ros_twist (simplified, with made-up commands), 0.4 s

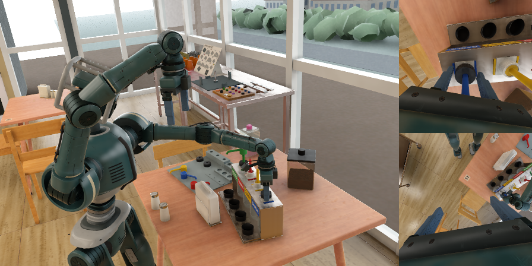R 406 -94 1466, 0 0 -100, 0 100 0, 110. L 618 230 1005, -1 0 -100, -17 99 0, 55. Base. Camera 788 -996 1804, -31 87 -38, 95 30 -8

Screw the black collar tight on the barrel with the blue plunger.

right_twist: {linear: {x: 0.000, y: 0.000, z: 0.000}, angular: {x: 0.00, y: 0.00, z: 0.00}}
right_gripper: {position: 0.110}
left_twist: {linear: {x: 0.000, y: 0.000, z: -0.002}, angular: {x: 0.00, y: 0.00, z: 1.98}}
left_gripper: {position: 0.055}
cmd_vel: {linear: {x: 0.000, y: 0.000}, angular: {z: 0.000}}
